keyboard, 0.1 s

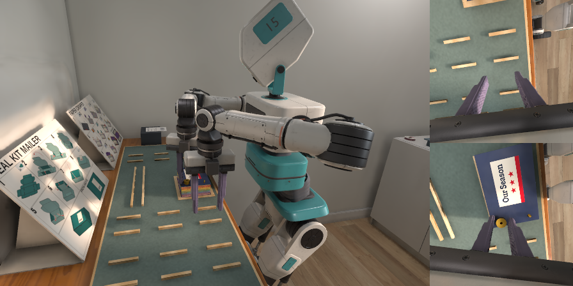R -85 433 787, 0 100 0, 99 0 -12, 31. L -7 414 603, -1 100 0, 97 1 23, 60. Base. Camera 505, 1 35 94, 100 -3 0

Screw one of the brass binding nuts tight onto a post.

R> q13
